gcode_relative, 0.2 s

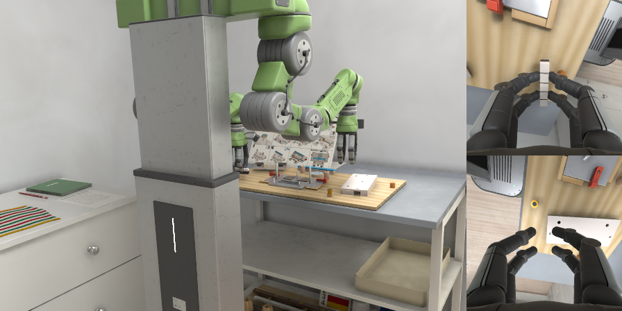R 442 -225 144, 0 0 -100, 97 25 0, 25, tips 18 -20 147, 18 20 146, -18 20 146, -18 -20 146. L 438 221 66, 0 1 -100, -98 -22 0, 8, tips 18 12 146, 18 -13 147, -18 -13 146, -18 12 146. Base. Camera -973 -782 485, 79 58 -21, 58 -81 -5

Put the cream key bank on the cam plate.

T1 G91 G1 X0.0 Y0.0 Z0.0 A0.0 B0.0 C0.0 S24.9
T2 G91 G1 X-12.3 Y-35.5 Z17.4 A0.1 B-0.2 C-1.7 S0.0
